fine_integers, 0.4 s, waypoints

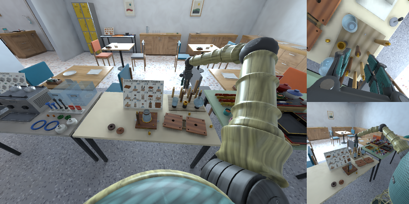R 772 -715 227, 0 1 -100, 95 -30 0, 50. Base. Head -27 41. Camera 126 -40 773, 67 -34 -66, -45 -89 0
77216,-71486,22656,-25300,-18498,-97,4975,0,0,0,-4675,7138

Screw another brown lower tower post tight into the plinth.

77476,-72130,21696,-25314,-18632,-108,4975,0,0,-2,-4671,7139
